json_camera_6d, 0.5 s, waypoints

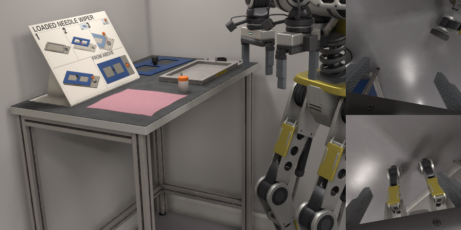R 258 -146 1573, 4 95 31, -44 -26 86, 110. L 311 -89 1282, 4 95 31, 78 -23 59, 110. Base. Camera 485, -4 -95 -31
{"right": {"position": [0.258, -0.146, 1.573], "rotation": [-0.895, 0.171, -0.411, -0.443, -0.257, 0.859], "gripper": 0.110}, "left": {"position": [0.311, -0.089, 1.282], "rotation": [-0.628, -0.212, 0.749, 0.777, -0.225, 0.588], "gripper": 0.110}, "base": [0.000, 0.000, 0.000]}

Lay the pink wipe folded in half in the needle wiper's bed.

{"right": {"position": [0.257, -0.146, 1.572], "rotation": [-0.896, 0.172, -0.410, -0.443, -0.257, 0.859], "gripper": 0.110}, "left": {"position": [0.311, -0.089, 1.282], "rotation": [-0.628, -0.211, 0.749, 0.777, -0.226, 0.588], "gripper": 0.110}, "base": [0.145, 0.000, 0.004]}
